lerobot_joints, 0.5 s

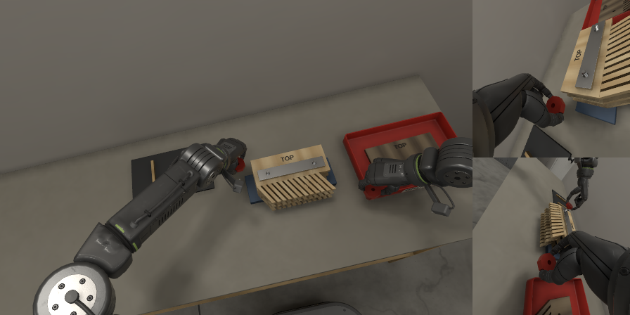R joints 108 63 -117 119 99 -41 -12, 454 -171 107, -1 -1 -100, 47 88 -1, 18, tips 13 19 105, 13 61 105, 5 38 53, -8 36 47, -18 35 43. L joints 106 39 -119 92 93 -35 14, 598 127 107, 0 1 -100, -77 63 0, 19, tips 13 -17 105, 13 -60 106, 6 -37 53, -9 -36 47, -18 -35 43. Torso joints 673. Base. Camera 268 114 814, 44 2 -90, -19 -97 -11
{"right_j1.pos": 108.3, "right_j2.pos": 63.4, "right_j3.pos": -117.0, "right_j4.pos": 119.5, "right_j5.pos": 99.3, "right_j6.pos": -40.9, "right_j7.pos": -11.8, "right_grip.pos": 23, "right_thumb_x.pos": 13.2, "right_thumb_y.pos": 18.5, "right_thumb_z.pos": 104.5, "right_index_x.pos": 13.2, "right_index_y.pos": 61.1, "right_index_z.pos": 105.4, "right_middle_x.pos": 5.3, "right_middle_y.pos": 37.7, "right_middle_z.pos": 53.0, "right_ring_x.pos": -8.4, "right_ring_y.pos": 35.9, "right_ring_z.pos": 46.7, "right_little_x.pos": -18.2, "right_little_y.pos": 35.0, "right_little_z.pos": 42.7, "left_j1.pos": 106.2, "left_j2.pos": 39.0, "left_j3.pos": -118.7, "left_j4.pos": 91.9, "left_j5.pos": 93.3, "left_j6.pos": -35.4, "left_j7.pos": 13.8, "left_grip.pos": 24, "left_thumb_x.pos": 13.1, "left_thumb_y.pos": -17.1, "left_thumb_z.pos": 104.6, "left_index_x.pos": 13.0, "left_index_y.pos": -60.2, "left_index_z.pos": 105.5, "left_middle_x.pos": 5.6, "left_middle_y.pos": -37.4, "left_middle_z.pos": 53.4, "left_ring_x.pos": -8.6, "left_ring_y.pos": -35.8, "left_ring_z.pos": 47.2, "left_little_x.pos": -18.2, "left_little_y.pos": -35.3, "left_little_z.pos": 42.6, "t1.pos": 672.7, "forward.pos": 0.0, "left.pos": 0.0, "turn_left.pos": 0.0}

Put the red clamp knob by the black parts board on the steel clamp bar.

{"right_j1.pos": 109.0, "right_j2.pos": 40.4, "right_j3.pos": -113.3, "right_j4.pos": 102.4, "right_j5.pos": 96.8, "right_j6.pos": -40.1, "right_j7.pos": 8.4, "right_grip.pos": 4, "right_thumb_x.pos": 14.3, "right_thumb_y.pos": 31.5, "right_thumb_z.pos": 101.5, "right_index_x.pos": 14.4, "right_index_y.pos": 47.5, "right_index_z.pos": 102.3, "right_middle_x.pos": 5.3, "right_middle_y.pos": 37.0, "right_middle_z.pos": 53.6, "right_ring_x.pos": -8.8, "right_ring_y.pos": 35.3, "right_ring_z.pos": 47.1, "right_little_x.pos": -17.7, "right_little_y.pos": 34.2, "right_little_z.pos": 43.3, "left_j1.pos": 109.3, "left_j2.pos": 36.1, "left_j3.pos": -114.8, "left_j4.pos": 97.6, "left_j5.pos": 96.2, "left_j6.pos": -39.1, "left_j7.pos": 12.3, "left_grip.pos": 4, "left_thumb_x.pos": 14.1, "left_thumb_y.pos": -33.6, "left_thumb_z.pos": 100.5, "left_index_x.pos": 14.5, "left_index_y.pos": -44.6, "left_index_z.pos": 101.4, "left_middle_x.pos": 5.7, "left_middle_y.pos": -36.9, "left_middle_z.pos": 53.6, "left_ring_x.pos": -8.6, "left_ring_y.pos": -36.3, "left_ring_z.pos": 47.3, "left_little_x.pos": -18.2, "left_little_y.pos": -35.3, "left_little_z.pos": 43.6, "t1.pos": 672.3, "forward.pos": 0.0, "left.pos": 0.0, "turn_left.pos": 0.0}
